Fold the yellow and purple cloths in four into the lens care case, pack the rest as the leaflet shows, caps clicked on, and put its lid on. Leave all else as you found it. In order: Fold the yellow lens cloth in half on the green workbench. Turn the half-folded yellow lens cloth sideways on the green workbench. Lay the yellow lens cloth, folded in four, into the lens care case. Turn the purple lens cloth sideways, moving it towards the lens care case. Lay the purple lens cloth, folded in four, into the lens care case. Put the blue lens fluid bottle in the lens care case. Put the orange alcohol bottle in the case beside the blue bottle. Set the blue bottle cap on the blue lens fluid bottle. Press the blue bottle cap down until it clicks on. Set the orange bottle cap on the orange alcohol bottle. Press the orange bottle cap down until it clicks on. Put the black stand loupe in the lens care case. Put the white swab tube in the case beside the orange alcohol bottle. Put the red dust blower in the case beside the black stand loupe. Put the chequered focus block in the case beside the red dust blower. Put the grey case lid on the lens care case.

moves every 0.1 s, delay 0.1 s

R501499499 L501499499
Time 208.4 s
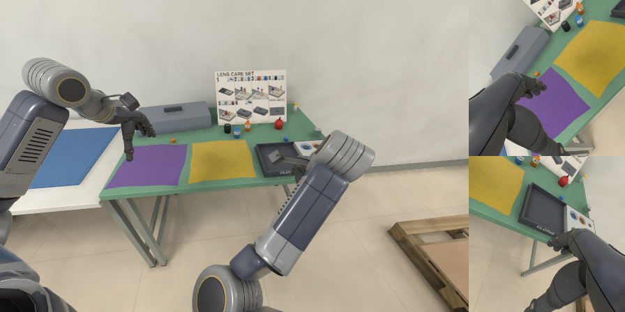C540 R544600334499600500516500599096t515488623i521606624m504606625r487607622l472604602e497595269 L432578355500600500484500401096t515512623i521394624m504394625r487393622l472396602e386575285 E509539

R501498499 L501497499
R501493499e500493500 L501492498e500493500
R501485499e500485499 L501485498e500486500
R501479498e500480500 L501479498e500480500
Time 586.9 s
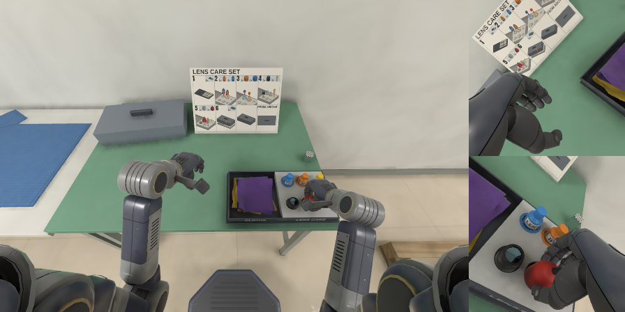C553 R566651316500600502500498600038t516519624i521570626m504572625r487565622l472567609e545633223 L468625323502600509474509404044t515483624i521424625m504423625r488423622l472421609e446635246 E500552

R500503499
R500503499
R500503499
R500503499
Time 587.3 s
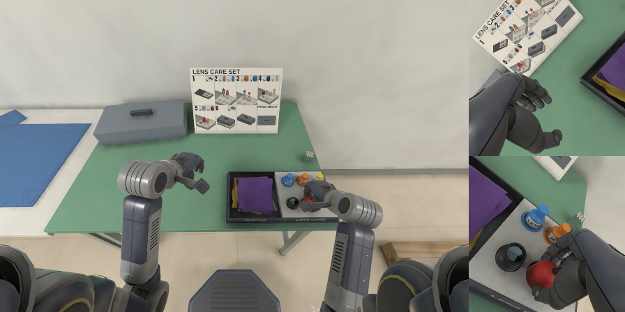C553 R566653316500600502500498600038t515518624i521570625m504572625r487565622l472567609e545633222 L468625323502600509474509404044t515483624i521424625m504423625r488423622l472421609e446635246 E500552

R500502499
R500501499
R500501499
hold
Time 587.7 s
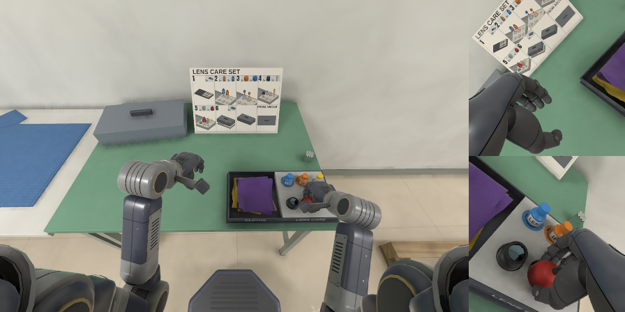C553 R566654316500600502500498600038t515518624i521570625m504572625r487565622l472567609e545632222 L468625323502600509474509404044t515483624i521424625m504423625r488423622l472421609e446635246 E500552

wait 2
Rt500504500i500498500m500499500
Rt500499500i500499500m500499500
Rt500499500i500502500m500502500r500502500l500502500
Rt500497500i500503500m500503500r500503500l500503500
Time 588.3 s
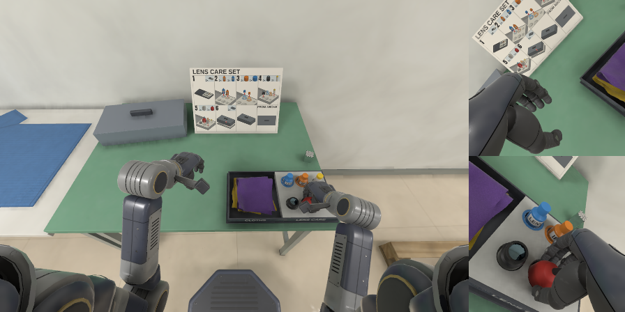C553 R566654316500600502500498600039t515518624i521571626m504572625r487565622l472567609e545632221 L468625323502600509474509404044t515483624i521424625m504423625r488423622l472421609e446635246 E500552

Rt500497500i500504500m500504500r500505500l500505500
Rt500493500i500510500m500508500r500511500l500512500
Rt500493500i500511500m500509500r500517500l500516500
Rt500495500r500512500
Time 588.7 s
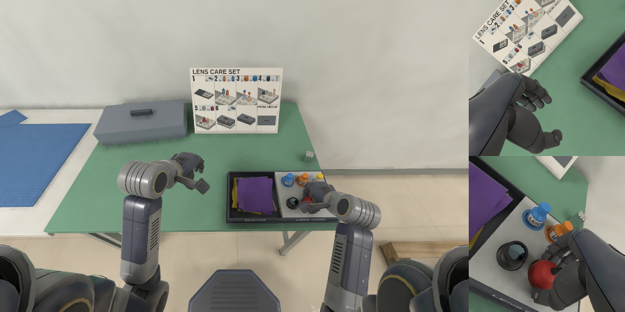C553 R566654316500600502500498600048t515514624i521576626m504577625r487571622l472574610e545632221 L468625323502600509474509404044t515483624i521424625m504423625r488423622l472421609e446635246 E500552

Rm500504500r500508500
Rl501502500
hold
hold
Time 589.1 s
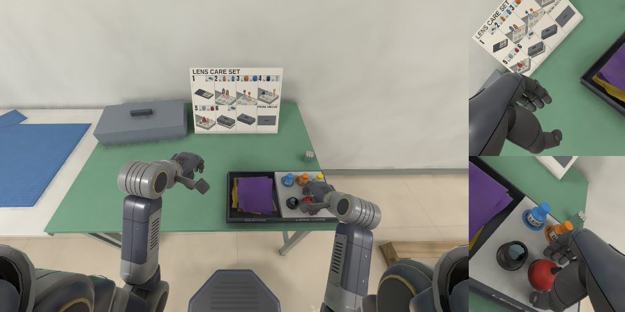C553 R566654316500600502500498600061t515509624i521584626m504584625r487585622l473587610e545632222 L468625323502600509474509404044t515483624i521424625m504423625r488423622l472421609e446635246 E500552

hold
R500492499t500501500
R500483499i500501500r500499500l500499500
R500476499t501506500i500498500m500499500
R500473501t500503500m500498500r500498500l500498500
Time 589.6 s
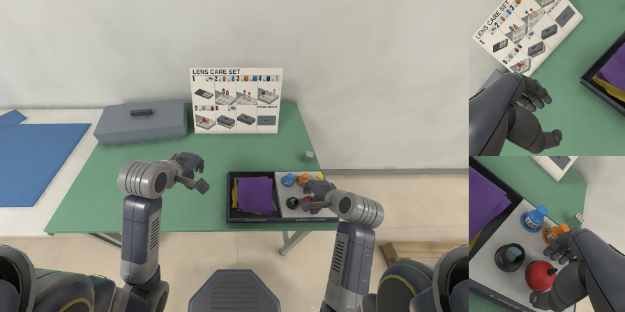C553 R566649316500600502500498600060t515509624i521585626m504584625r487584622l473586610e546633225 L468625323502600509474509404044t515483624i521424625m504423625r488423622l472421609e446635246 E500552

R503471508499502500500t500504500i500499500m500499500
R505472516499504500500t500501500i500498500m500498500r500498500l500498500
R507481524499505500500t500503500m500499500
R509491529499506500500t500499500i500498500m500498500
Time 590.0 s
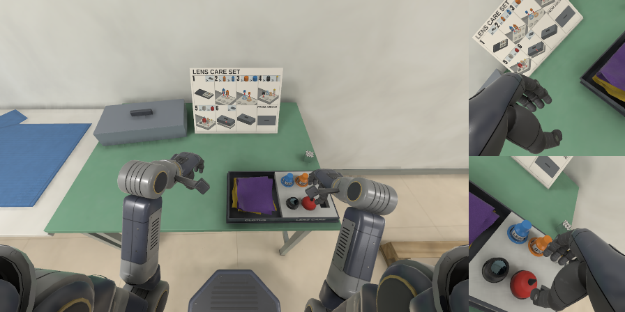C553 R567638320500600501503499600055t515513624i521583626m504583625r487583622l473584610e550635236 L468625323502600509474509404044t515483624i521424625m504423625r488423622l472421609e446635246 E500552

R510497531500506500500t500503500m500499500r500499500
R510499532501507500500t500499500m500500501l500499500
R509500534501507500500i500499500m500499500
R509500535501507500500t500501500m501500500r500499500
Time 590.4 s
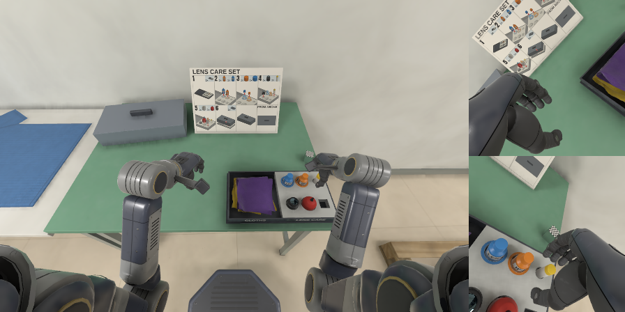C553 R571636333500600500513500599052t515515624i521581626m504582625r487582622l473583610e554634250 L468625323502600509474509404044t515483624i521424625m504423625r488423622l472421609e446635246 E500552

R509500535501507500500t500499500m500498500
R509501535501506499500t500501500m500499500r500499500
R508501534501506499500i500499500m500498500
R508502532501506500500m500499500
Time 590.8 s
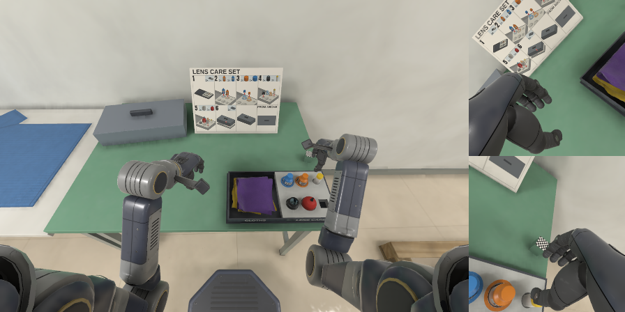C553 R576637350500600500523500597051t515514624i521580626m504580625r487581622l473582610e557631263 L468625323502600509474509404044t515483624i521424625m504423625r488423622l472421609e446635246 E500552

R507505532501505500500
R507509533
R506516530
R505523525
